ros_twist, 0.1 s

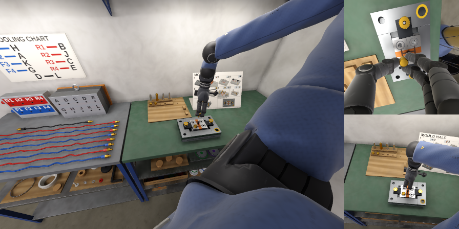R 412 -591 134, -3 9 -100, -66 75 9, 7, tips 0 -15 175, 15 17 178, -15 11 176. Base. Head -44 40. Camera 114 -68 609, 55 -52 -65, -69 -72 0

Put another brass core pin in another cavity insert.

twist: {linear: {x: -0.178, y: 0.006, z: -0.069}, angular: {x: 0.03, y: 0.11, z: 0.00}}
gripper: {position: 0.000}
thumb: {thumb_x: 0.000, thumb_y: 0.000, thumb_z: 0.000}
index: {index_x: 0.000, index_y: 0.000, index_z: 0.000}
middle: {middle_x: 0.000, middle_y: 0.000, middle_z: 0.000}
cmd_vel: {linear: {x: 0.000, y: 0.000}, angular: {z: 0.00}}
head: {pan: 0.00, tilt: 0.00}
